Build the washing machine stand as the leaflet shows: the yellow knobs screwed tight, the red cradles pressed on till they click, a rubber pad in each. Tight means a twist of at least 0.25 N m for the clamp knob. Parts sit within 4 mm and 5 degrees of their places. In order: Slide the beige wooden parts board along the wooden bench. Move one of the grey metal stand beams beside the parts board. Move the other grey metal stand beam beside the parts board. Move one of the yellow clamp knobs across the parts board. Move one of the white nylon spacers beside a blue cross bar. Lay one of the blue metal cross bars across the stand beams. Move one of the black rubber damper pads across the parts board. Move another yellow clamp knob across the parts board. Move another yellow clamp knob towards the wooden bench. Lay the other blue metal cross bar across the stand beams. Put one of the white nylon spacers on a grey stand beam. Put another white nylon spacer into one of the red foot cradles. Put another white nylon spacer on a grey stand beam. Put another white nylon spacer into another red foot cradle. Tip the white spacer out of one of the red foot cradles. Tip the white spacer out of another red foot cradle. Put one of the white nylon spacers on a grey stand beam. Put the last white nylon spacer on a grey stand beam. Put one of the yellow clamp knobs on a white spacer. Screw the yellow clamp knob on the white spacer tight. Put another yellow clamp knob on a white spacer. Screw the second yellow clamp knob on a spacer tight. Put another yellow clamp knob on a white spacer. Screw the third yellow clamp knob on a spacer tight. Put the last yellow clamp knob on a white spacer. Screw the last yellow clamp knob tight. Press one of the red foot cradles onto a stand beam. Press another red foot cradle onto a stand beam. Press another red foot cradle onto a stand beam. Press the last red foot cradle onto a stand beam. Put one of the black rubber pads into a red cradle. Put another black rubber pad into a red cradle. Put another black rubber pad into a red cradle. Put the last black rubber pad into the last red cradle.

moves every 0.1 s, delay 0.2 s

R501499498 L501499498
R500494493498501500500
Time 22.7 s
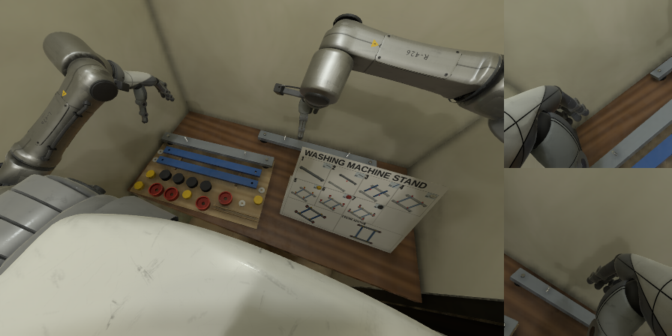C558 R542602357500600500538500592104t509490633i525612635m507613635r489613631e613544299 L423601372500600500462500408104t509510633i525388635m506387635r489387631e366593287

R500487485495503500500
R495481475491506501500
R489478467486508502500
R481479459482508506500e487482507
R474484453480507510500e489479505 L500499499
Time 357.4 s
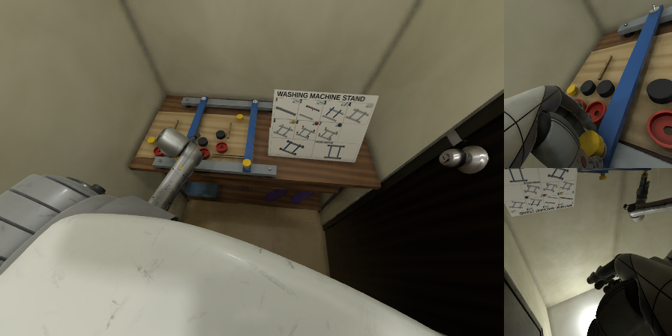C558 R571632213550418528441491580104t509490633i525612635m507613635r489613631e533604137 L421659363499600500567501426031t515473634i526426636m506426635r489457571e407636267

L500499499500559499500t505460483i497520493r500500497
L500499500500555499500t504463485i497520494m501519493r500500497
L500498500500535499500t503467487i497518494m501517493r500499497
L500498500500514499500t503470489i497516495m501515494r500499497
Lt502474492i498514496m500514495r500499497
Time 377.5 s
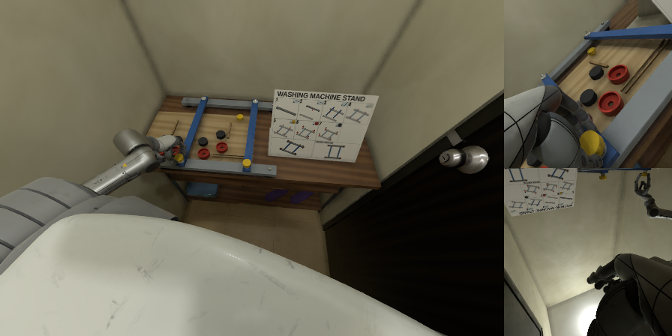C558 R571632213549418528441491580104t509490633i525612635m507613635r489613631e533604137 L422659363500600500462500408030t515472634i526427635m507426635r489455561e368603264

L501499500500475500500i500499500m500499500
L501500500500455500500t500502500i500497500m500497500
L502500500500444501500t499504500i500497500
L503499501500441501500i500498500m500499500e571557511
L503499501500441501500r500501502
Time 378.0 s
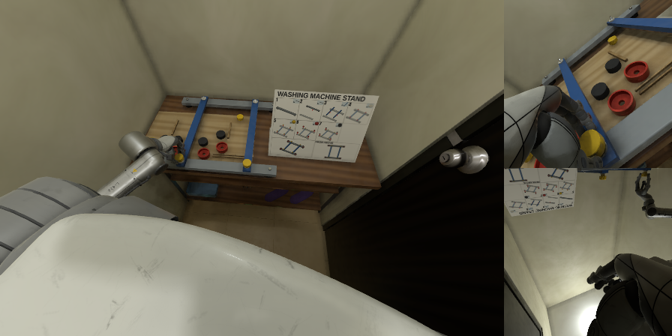C558 R571632213549418528441491580104t509490633i525612635m507613635r489613631e534604137 L422660363500600500495500400035t515474634i526424635m507423635r489455562e379616261

L502500500500445502500r500501505
L502501500499464502500t500499501r500501506
L502500500r500501506
Lt500499500
L500499499500500501500t500499500
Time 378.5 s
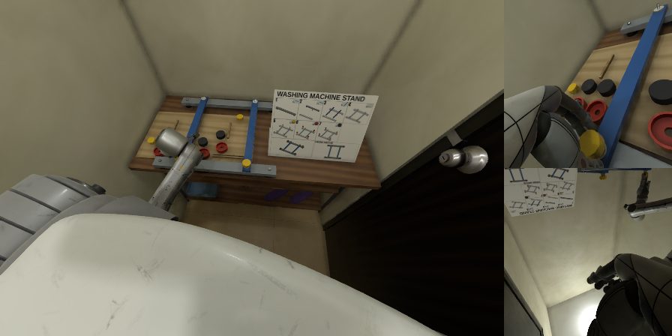C558 R571632213550418528441491580104t509490633i525612635m507613635r489613631e533604137 L421659363501600501576500435040t514478634i526422635m507422635r489456567e411638268

Lr500500501
Lt500498500i500502500m500502500r500500501
L501499500500501500500t501495500i500505500m500505500
L501499500500502500500t501495500i500505500m500505500
L500500500500502500500t501495500i500505500m500505500
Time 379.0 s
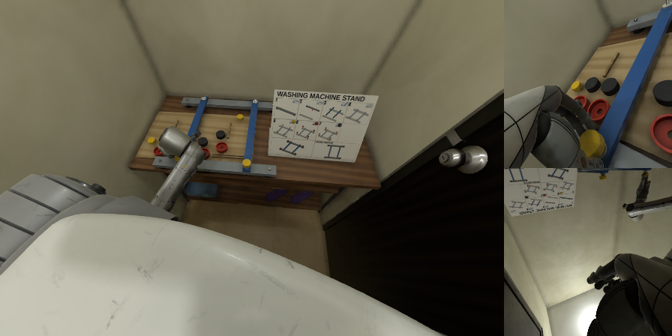C558 R571632213550418528441491580104t509490633i525612635m507613635r489613631e533604137 L421660363499600500578501437037t514476634i526423635m507422635r489457571e412638270

L501500500500506500500t501492498i499504499m500504498
L501500500500525500500t502476493i498511497m499511496r500499498e467486486
L500500500500545500500t504463485i497518494m499517492r500500497
L499499500500556500500t504462484i498518494m499518492r500500497
L499499500500559500500t504462484i498518494m500519492r500500497e427446485
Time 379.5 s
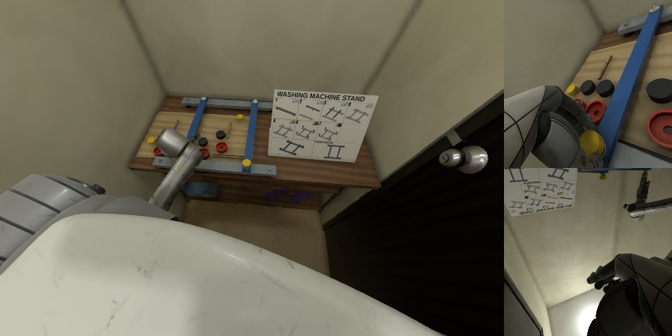C558 R571632213550418528441491580104t509490633i525612635m507613635r489613631e533604137 L421660363499600500567501426030t515472634i525427635m507426635r489457571e406636267

L500499500500559499500t504462485m500518493r500500497
L500499500500555499500t504464486r500500497
L500498501500535499500t503467487i498515495m499516494r500499497
L500498501500514499500t502470489i498514496m499515495r500499497
Lt502472490i498513496m500514495r500499497
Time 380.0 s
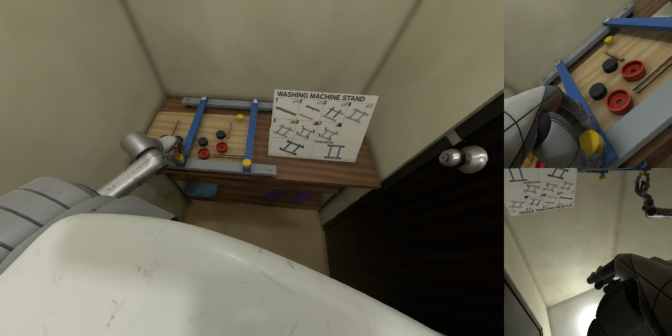C558 R571632213549417528441491580104t509490633i525612635m507613635r489613631e533604138 L422660363498600500473499404028t515471634i526428635m507427635r489457566e372608264

L501499501t502473491i498512497m500513496r500499497
Lt501480494i498509498m500510497r500499499
L501499501500499500500t500493498i499503499m499503499r500500501
L501499501500498500500t500501500i500500499m499500500r500501502
L501499501500498500500i500499500m500499500
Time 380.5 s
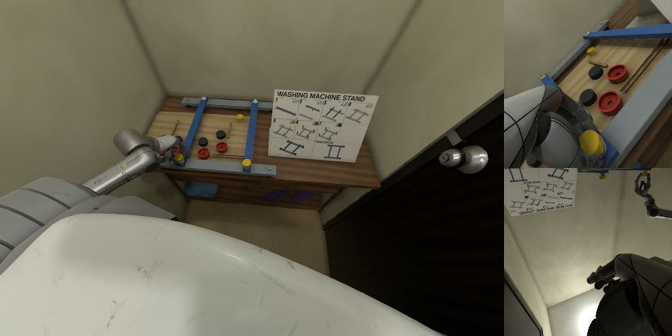C558 R571632213549418528441491580104t509490633i525612635m507613635r489613631e533604137 L422660363499600500461500408028t515472634i526428635m507427635r489455561e368603265

L501499500500494500500m500499500
L501499500500475500500t500499500i500499500m500499500
L501500500500455500500t500501500i500497500m500497500
L502500500501444500500t500503500i500496500m500496500
L502499500501441501500i500496500
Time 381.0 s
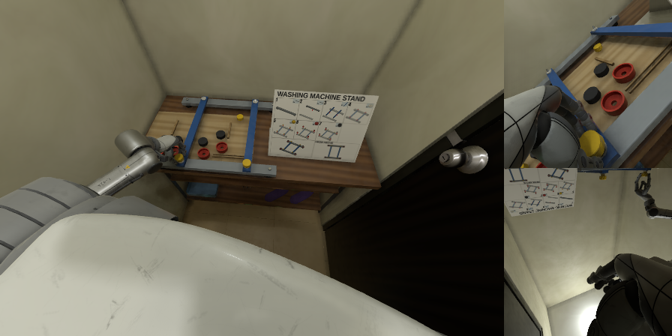C558 R571632213549418528441491580104t509490633i525612635m507613635r489613631e533604137 L422660363500600500476500403033t514474634i526426635m506425635r489456563e373609263

L502500501500441501500i500499500m500499500r500500503e574548522
L502500501499445501500m500501500r500501505
L503500500499464502500i499501500m501501500r500501506
L502500499499485502500t500499500r500501505
L500500499r500500503
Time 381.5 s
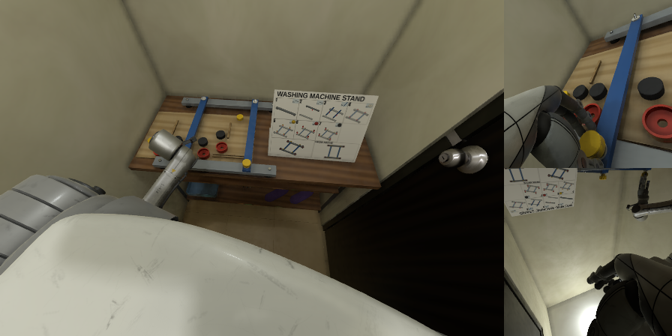C558 R571632213550418528441491580104t509490633i525612635m507613635r489613631e533604137 L421660364501600501569500427039t514477634i526422635m506421635r489456566e407636267

hold
Lt500498500i500501500m500502500r500500501
L501499500500501501500t501495500i500504500m500505500
L501499500500502501500m500505500
L501500500500503500500t501496500i500504500m500502500
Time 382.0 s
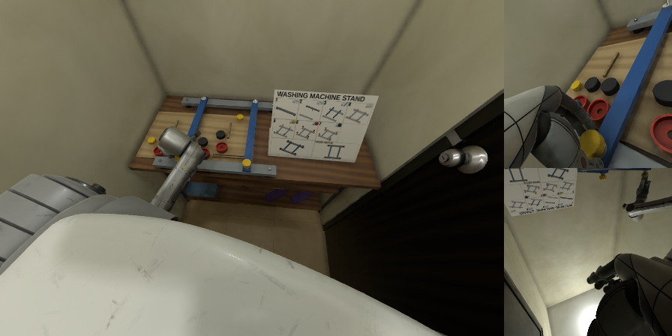C558 R571632213549418528441491580104t509490633i525612635m507613635r489613631e533604137 L422660363500600500578500437037t514476634i525423635m507422635r489457571e412638270

L501500500500506500500t500493498m500504498
L500500500500524500500t502477493i499510497m499512495r500499497e468486487
L500500500499545500500t504463485i498518494m499519492r500500497
L500499500499556500500t505459482i498520493m499520491r500500497
L500499500500559499500t505459482m500520492r500500497e427446484
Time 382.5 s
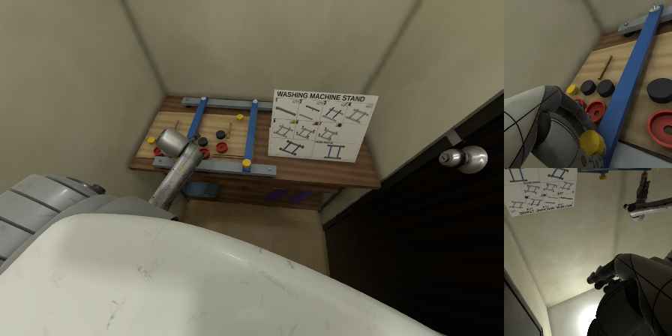C558 R571632213550418528441491580104t509490633i525612635m507613635r489613631e533604137 L421660363499600500567501426030t515472634i526426635m507426635r489457571e406636267

L501499500500559499500t505459482i497520494r500500497
L501499500500555498500t504461483i497519494m500518493r500500497
L501498500500535498500t504465486i497517495m499517494r500499497
L502498501501514499500t503468487i497515495m499515494r500499497
Lt503470489i497514496m499514495r500499497
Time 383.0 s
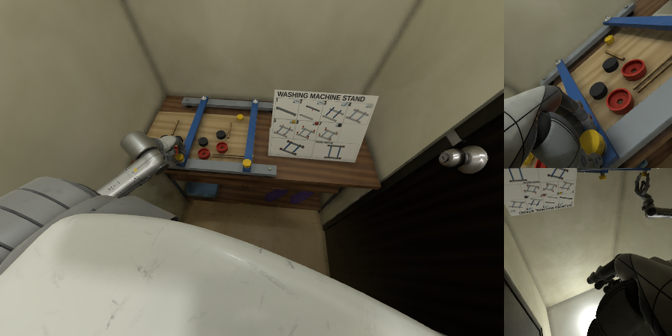C558 R571632213549417528441491580104t509490633i525612635m507613635r489613631e534604138 L422660364498600500473499404027t515471634i526427635m507427635r489457565e372608264

Lt502472490i498513496m500513495
L501499501500500499500t501479494i499509498m500509497
L501499501500499499500t500493498i500503499m500503499r500500501
L502499500500498500500t500501500i500499500m499500500
Lm500499500
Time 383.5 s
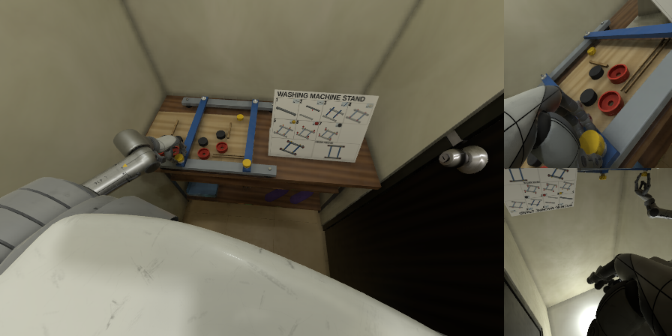C558 R571632213549418528441491580104t509490633i525612635m507613635r489613631e533604137 L422660363499600501461500408028t515471634i526427635m507427635r489455562e368603265

L501499500500494500500i500499500
L501499500500475500500t500499500i500499500m501499500
L501500500500455500500t500502500i500497500m500497500
L502499500500444500500t500503500i500497500
L502499501500441501500t500503499
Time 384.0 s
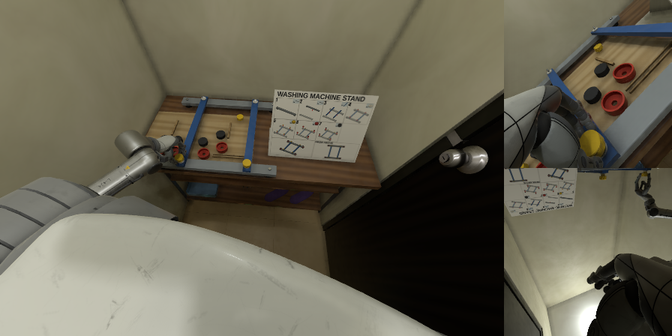C558 R571632213549418528441491580104t509490633i525612635m507613635r489613631e533604137 L422660363500600500476500403033t515474634i526425635m506425635r489455563e373609262

L502500501500440502500t500501500e573548523
L502500501500444502500t500501500r500501504
L502500500500464502500t500500501i500501500r500501506
Lr500501506
L500500499499497501500t500499500r500500504
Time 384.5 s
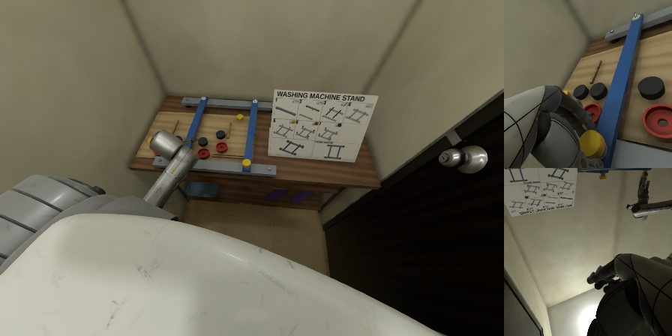C558 R571632213550418528441491580104t509490633i525612635m507613635r489613631e533604137 L421660364501600501569500428039t514477634i526422635m506423635r489456564e407636267

Li500500501m501500500r500500503
L501499500
Lt500498500i500501500m500502500
L501499500500501501500t501495500i500504500m500505500
L500499500500502500500i500506500m500505500
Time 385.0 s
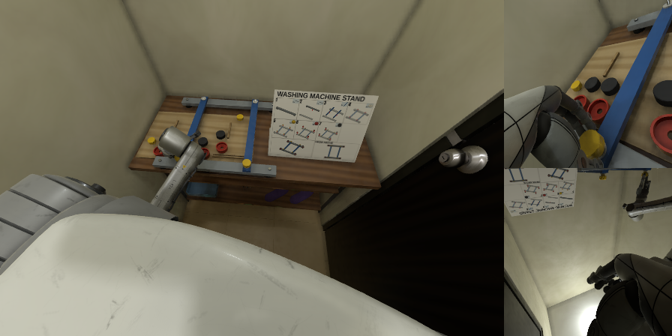C558 R571632213549418528441491580104t509490633i525612635m507613635r489613631e533604137 L422660363500600500578500437038t514476634i526423636m507423635r489456571e412638270

L500499500500503500500t501496500i500506500m500500499
L501500499500506500500t500493499i499504499m500504499
L501500499500525500500t502477493i498511496m499512496r500500497e468486486
L500500500499545500500t503471490i498514495m499515495
L499499499500556500500t503469489i498515495m500515494r500500497
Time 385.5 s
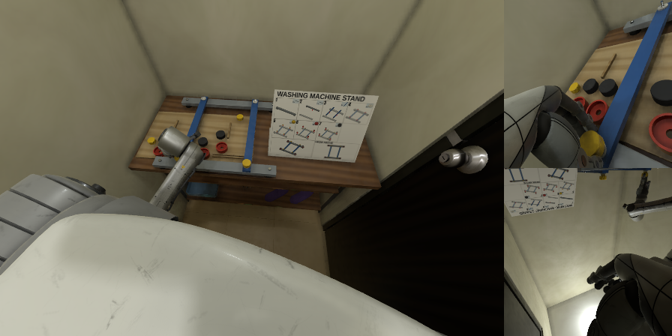C558 R571632213550418528441491580104t509490633i525612635m507613635r489613631e533604137 L422660364499600500575501433031t515473634i526427636m507425635r489456571e410638269

L499499499500558499500t503466487i498515495m500516493r500500497e427446484
L500499500500559499500t504463485i498517495m500518493r500500497
L500499500500555499500t503465486i498516495m499517493r500500497
L500498500500535499500t503467487i498515495m499516494r500499497
L500498501500514499500t503470489i498513496m499515495r500499497
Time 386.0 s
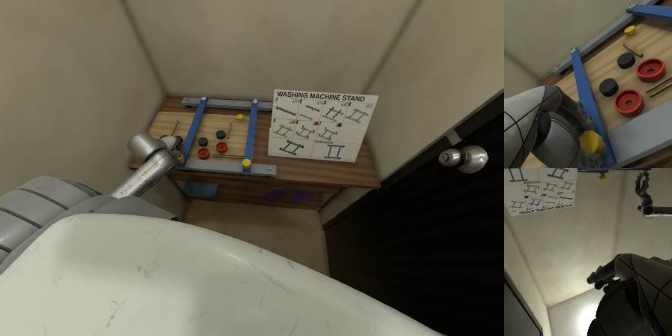C558 R571632213549418528441491580104t509490633i525612635m507613635r489613631e533604138 L422660364498600499492499400027t515471634i526429635m507427635r489456566e378615262

Lt502472490i498512496m500514495r500499497
Lt502474491i498511497m500513495
Lt501481494i499508498m500509497
Lt500493498i500503499m500503499r500500501
L500499501500498500500t500501500i500500499m499500500
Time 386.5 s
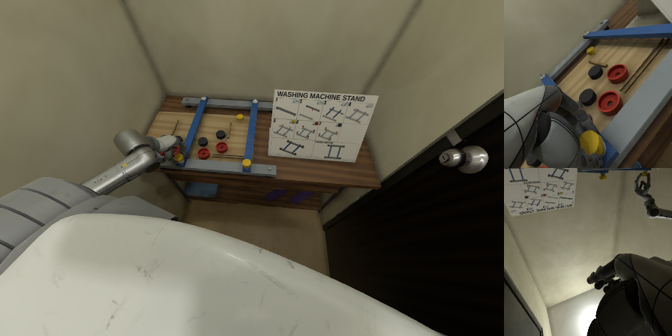C558 R571632213549418528441491580104t509490633i525612635m507613635r489613631e533604137 L422660363499600500462500408028t515471634i526428635m506427635r489455562e368603265

Li500499500m500499500
L501499501500494500500m500499500
L501499500500475500500t500499500i500499500m500499500
L501500500501455500500t500502500i500497500m500497500
L501499500501444501500t500503500i499496500m500496500
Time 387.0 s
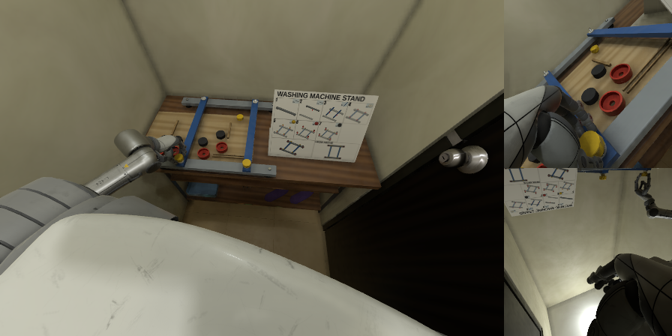C558 R571632213549418528441491580104t509490633i525612635m507613635r489613631e533604137 L421660364499600500469500405032t515474634i526427635m506425635r489455563e369604264

L502499500500441501500i499497500m500497500
L502500501500441501500i500499500m500499500r500501503
L503500501500445501500m500501500r500501506e567536529
L503500500499464502500r500501506
L502500499499485502500r500500505
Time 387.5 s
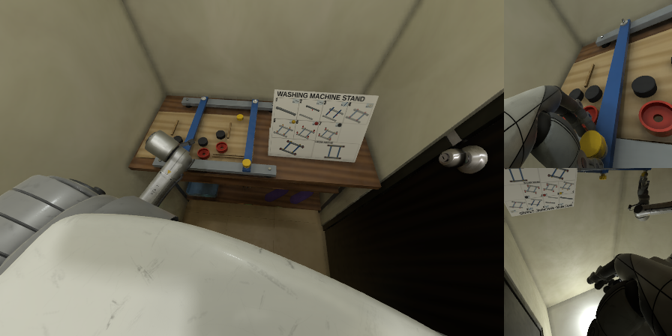C558 R571632213550418528441491580104t509490633i525612635m507613635r489613631e533604137 L421660364501600501562500421039t514477634i526422635m506421635r489456564e400633264

Lt500499500i499500500r500500503
Lm501500500
L501499500t500498500i500501500m501502500
L501499501500501500500t501495500i500504500m500505500
L501499501500502500500m500505500
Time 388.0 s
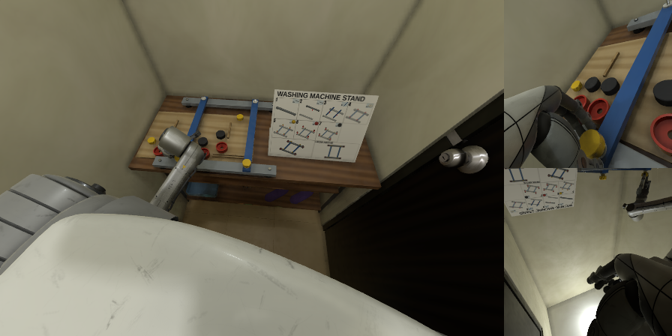C558 R571632213549418528441491580104t509490633i525612635m507613635r489613631e533604137 L421660363500600500578501437038t514476634i525423635m507422635r489456571e411638270

L500499500500503500500t501496500i500504500m500502500
L501500499500506500500t500499500i500499500
L501500500500524500500t501484496i499507498m500508497r500500499
L500500500500545500500t503468489i498515496m499516494r500500497e444471477
L500499500500557500500t505458482i498521494m499521491
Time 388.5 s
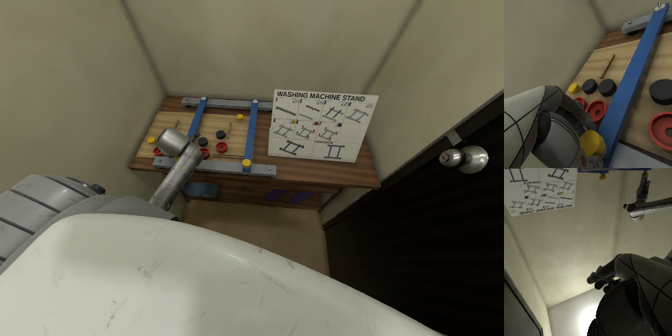C558 R571632213550418528441491580104t509490633i525612635m507613635r489613631e533604137 L422660364499600500572501431032t515473634i526425635m507425636r489456571e410637269

L500499499500559500500t505459482i498519494r500500497
L500499500500559499500t505459482i497520494m500520492r500500497
L501499500500555499500t504461484i497519494m500519492r500500497
L501498500500535499500t504464486i498517495m500517493r500499497
Lt503468488i498515495m500516494r500499497
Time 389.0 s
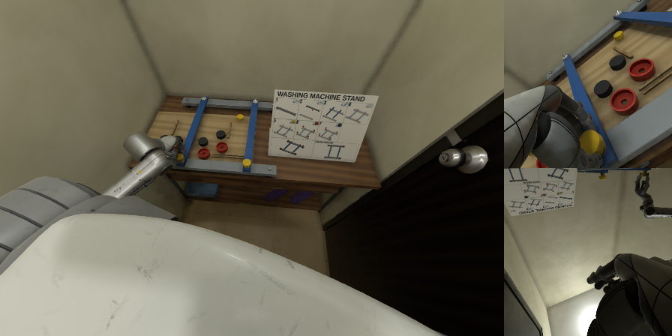C558 R571632213549417528441491580104t509490633i525612635m507613635r489613631e533604138 L422660364498600500482500402028t515471634i526427635m506427635r489456566e378616262

L501499501500502499500t502471490i498514496m499514495r500499497
Lt502474491i498512497m499513496r500499497
Lt502475492i498511497m499512496
Lt501481495i498508498m500509497
Lt500494499i500503499m500503499r500500501
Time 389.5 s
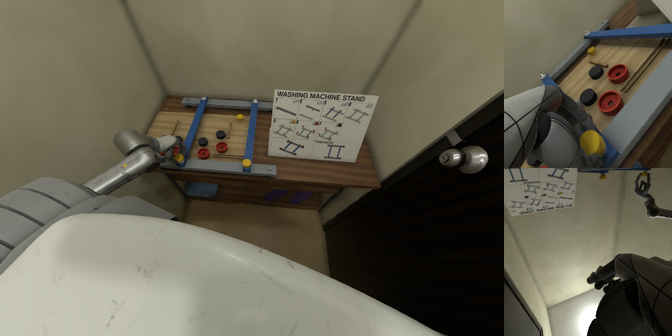C558 R571632213549418528441491580104t509490633i525612635m507613635r489613631e533604137 L422660363499600500462500408028t515471634i526427635m506427635r489455561e368603265

L501499500500498500500t500500499i501500500m501500500
L501499500t500500499i500499500m500499500
L501499500500494500500i500499500
L501500500500475500500t500499500i500499500m500499500
L502500500500455500500t500502501i500497500m500497500
L503499500500444500500t499504500i500496500m500496500
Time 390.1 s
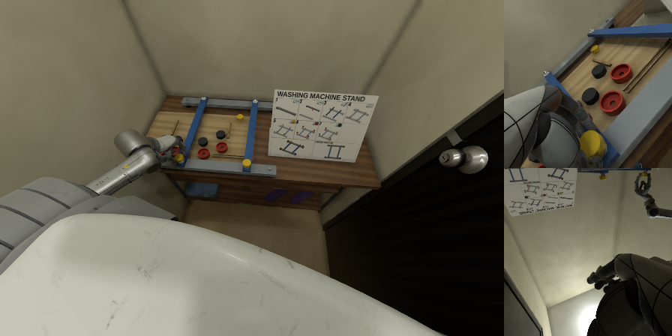C558 R571632213549418528441491580104t509490633i525612635m507613635r489613631e533604137 L421660363499600500469500405032t515474634i526426635m506425636r489454562e369605264

L503499501500441501500m500498500e570557511
L502500501500441502500r500501504
L502500501500445502500t500499500i499500500r500501506
L502500500500464502500i499501500r500502507
L502499499r500501505
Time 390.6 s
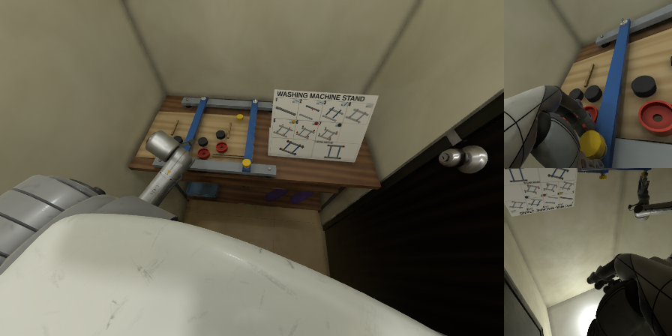C558 R571632213550418528441491580104t509490633i525612635m507613635r489613631e533604137 L421660364501600501562500421040t514478634i526422635m506422636r489455564e400633264

L500499499499497501500
Lr500500502
hold
Lt500499500i500501500m500502500
L501500500500501501500t501496500i500504500m500505500
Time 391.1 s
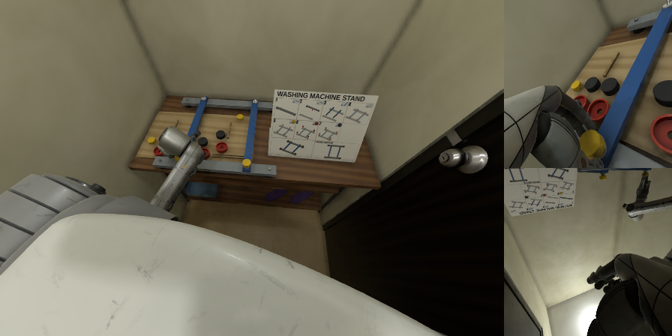C558 R571632213549418528441491580104t509490633i525612635m507613635r489613631e533604137 L422660363500600500578500437038t514477634i525423635m506422636r489457571e412638270

L501500500500502501500m500505500
L501499500500503500500t501496500i500504500m500501499
L501499499500506500500t500501500i501500500m500502499
L500500500500525500500t501485496i499507498m500509497r500500498e467486486
L500500500500545500500t503469490i498515496m500517494r500500497
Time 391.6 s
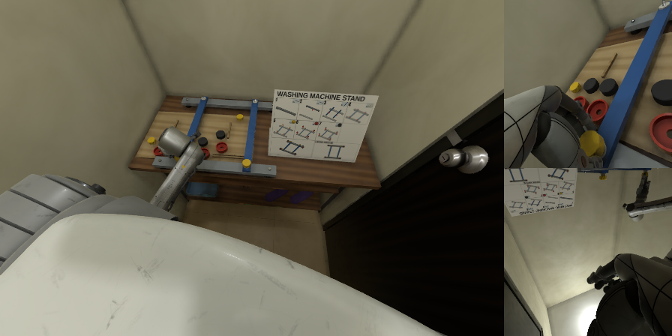C558 R571632213549418528441491580104t509490633i525612635m507613635r489613631e533604137 L422660364499600500576501435032t515474634i526425635m506425635r489457571e411638269

L499499499500556500500t505459482i497520493m499521491r500500497
L499499499500559499500t505459482i498517494r500500497e427445484
L499499500499559499500t505459482i498518494m499521491r500500497
L499498500500555499500t504460483r500500497
L499498501500535499500t504463485i498516495m501520492r500499497
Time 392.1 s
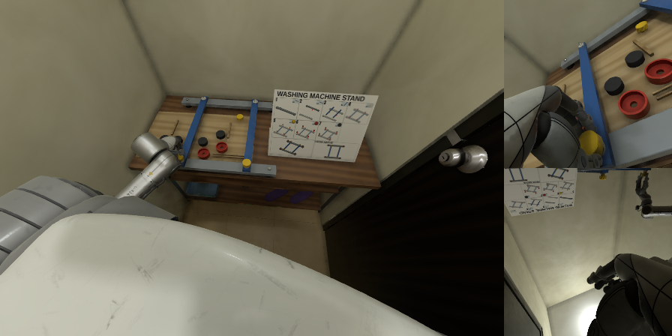C558 R571632213549418528441491580104t509490633i525612635m507613635r489613631e533604138 L422660364498600500502500400027t515471633i526429634m505427635r489457567e385622262

Lt503466487i498514496m501518493r500499497
L500498501500502499500t502470489i498512497m500516494r500499497
Lt502472491i498511497m499515495r500499497
Lt502475492i498510497m499514495
Lt501481495i498507498m500510497
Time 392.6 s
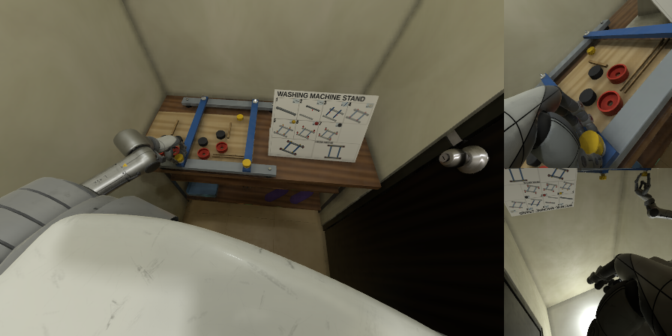C558 R571632213549418528441491580104t509490633i525612635m507613635r489613631e533604137 L422660363499600500462500408027t515471634i526429635m507427635r489455562e368603265

Lt500493499i499502500m500504499r500500501
L501499501500498500500t500499500i501500500m500499500
Lt500500499i500499500
L500499500500494500500m500499500
L500500500500475501500t500500499i500499500m500499500
L501500500500455501500t500502500i500497500m500497500
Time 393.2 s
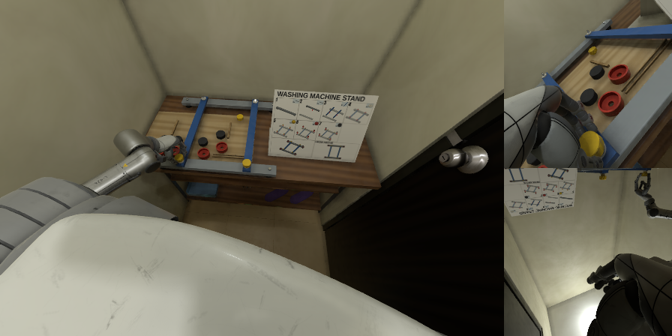C558 R571632213549418528441491580104t509490633i525612635m507613635r489613631e533604137 L422660363500600500464500407032t515474634i527427635m507425636r489455562e368603265

L502499500501444501500t499504500i500495499m500495499r500501503
L502499500501441501500i499495500r500501505
L502500501500441501500t500501500i499497500m500499500r500501506e573548522
L503500501500445501500i499500501m500502501r500501505
L503500500499464502500r500501504
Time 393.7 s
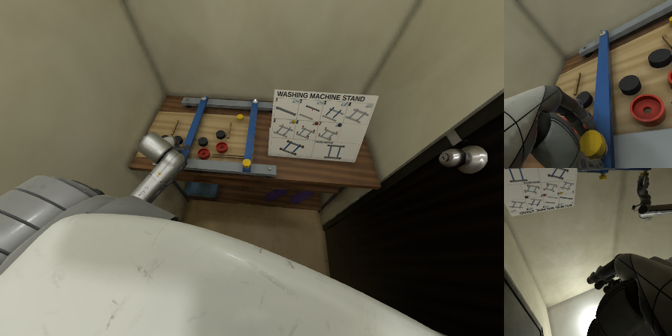C558 R571632213550418528441491580104t509490633i525612635m507613635r489613631e533604138 L421660364501600501545500411041t514477634i526421635m507420635r489456566e393628262

L503500499499485502500
Li500501500
hold
L500499500
hold
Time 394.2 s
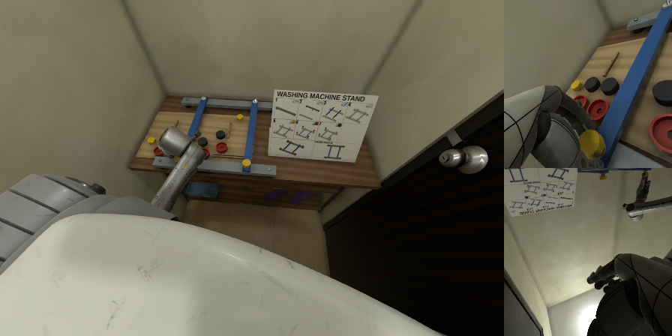C558 R571632213550418528441491580104t509490633i525612635m507613635r489613631e533604137 L422660363499600500578501437039t514477634i526422636m507422636r489457571e412638269

L500500501
hold
hold
hold
L501499500500501500500t500498501i500504500m500504500
L501499500500502500500t501495501i500506500m500506500
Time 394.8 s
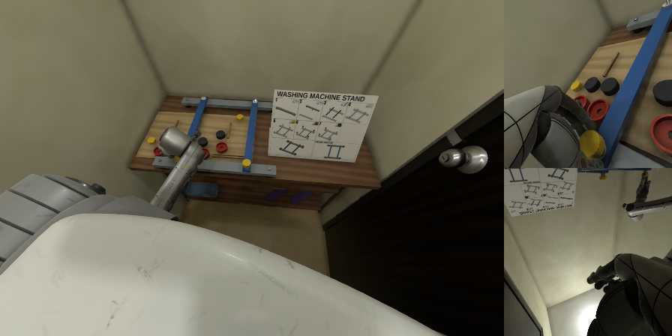C558 R571632213550418528441491580104t509490633i525612635m507613635r489613631e533604137 L421660364499600500578501437039t514477634i526422636m507422636r489457571e412638270

L501499500500503500500t501496501i500506500m500506500
L501499500500506500500t501495500i500501500m500501499
L501500500500524500500t501492498i499505499m500505498e468486486
L500500500500545500500t502477493i498512496m499512495r500499498
L500499500500557500500t504465487i498519494m499519493r500500497
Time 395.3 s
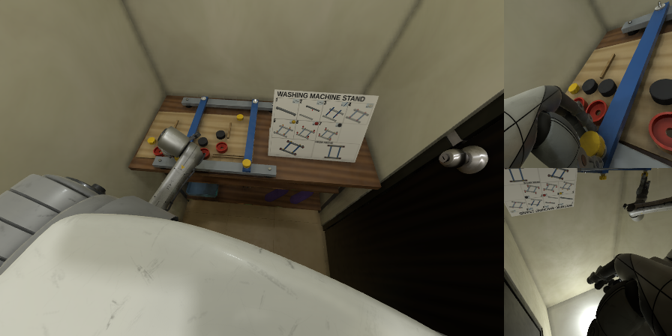C558 R571632213550418528441491580104t509490633i525612635m507613635r489613631e533604137 L422660364499600500572501431032t515474635i526426636m507425636r489457571e410637269

L500499499500559499500t504464486r500500497
L500499500500559499500t504465486r500500497
L500499500500554499500t503466488m500516494r500500497
L500498500500535499500t503468489i497516495m500515494r500500497
Lt502471490i497515496m500514495r500499497
